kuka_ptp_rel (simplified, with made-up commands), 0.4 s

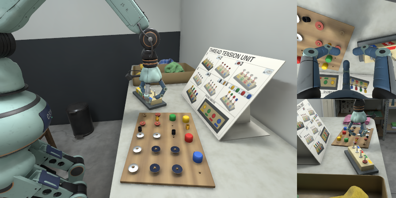R joints 17 39 95 4 38 -68, 488 -160 841, 0 1 -100, 68 73 0, 35, tips 0 -26 132, 22 13 132, -22 12 132. Torso joints 272. Camera 237 -686 1118, 37 83 -43, 90 -43 -5

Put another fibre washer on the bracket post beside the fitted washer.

PTP_REL {A1 8.40, A2 5.14, A3 -3.30, A4 1.90, A5 -1.58, A6 -5.62}
GRIP(34.5)
